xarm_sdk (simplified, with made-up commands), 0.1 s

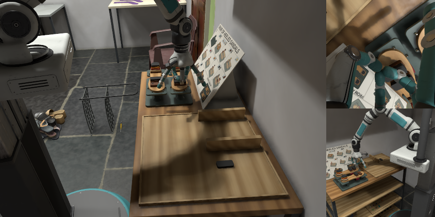R 588 174 914, 0 0 -100, 22 98 0, 5, tips 0 -10 129, 99 -32 140, 7 8 129, -7 8 130, -96 -31 142. Base. Camera 298 -762 1442, 17 81 -56, 97 -24 -4
arm.set_servo_cartesian([588.1, 173.8, 914.1, 179.9, 0.1, 167.4])
arm.set_gripper_position(27)
arm.move_thumb(0.0, -9.8, 129.1)
arm.move_index(98.5, -32.2, 140.3)
arm.move_middle(7.3, 8.4, 129.2)
arm.move_ring(-7.2, 8.0, 129.6)
arm.move_little(-96.5, -31.2, 141.9)
base.move(0.0, 0.0, 0.0)

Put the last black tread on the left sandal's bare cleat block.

arm.set_servo_cartesian([586.2, 113.4, 919.6, 180.0, 0.0, 168.0])
arm.set_gripper_position(179)
arm.move_thumb(0.0, -26.7, 132.8)
arm.move_index(110.7, -35.7, 131.2)
arm.move_middle(14.9, 20.7, 131.9)
arm.move_ring(-14.9, 20.9, 132.2)
arm.move_little(-107.6, -34.6, 133.4)
base.move(0.1, 0.1, 0.0)
